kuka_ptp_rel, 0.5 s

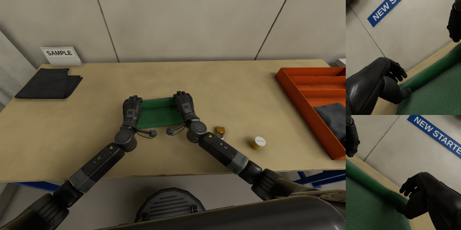R joints 16 22 -41 98 -52 -34 78, 554 -100 41, 75 10 -65, 65 9 76, 26, tips 15 26 124, 21 68 125, 4 67 125, -13 67 121, -28 69 109. L joints 20 25 -49 97 -53 -40 84, 554 87 41, 75 -10 -65, -64 9 -76, 27, tips 15 -26 124, 21 -68 125, 4 -67 125, -13 -67 122, -28 -68 109. Torso joints 304. Base. Head -8 52. Camera 81 -11 586, 58 -9 -81, -14 -99 0

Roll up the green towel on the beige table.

R: PTP_REL {A1 7.82, A2 5.01, A3 -5.24, A4 7.81, A5 26.48, A6 -13.74, A7 -14.06}
R: GRIP(26.6)
L: PTP_REL {A1 6.70, A2 3.62, A3 -2.58, A4 8.01, A5 27.16, A6 -10.20, A7 -16.12}
L: GRIP(27.0)
